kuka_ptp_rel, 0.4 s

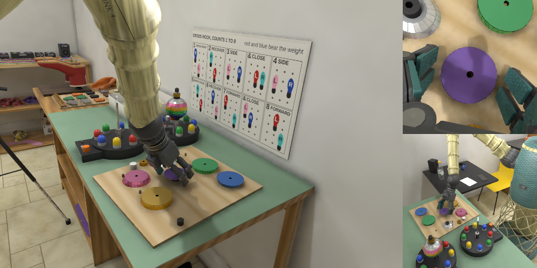R joints 143 41 12 127 -122 -26 83, 685 -306 855, 49 9 -87, 17 -99 0, 90. Torso joints 567. Camera 214 -872 1305, 66 64 -39, 71 -70 5

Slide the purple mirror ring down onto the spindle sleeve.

PTP_REL {A1 0.10, A2 -0.02, A3 -0.06, A4 0.03, A5 0.14, A6 0.06, A7 -0.08}
GRIP(49.9)
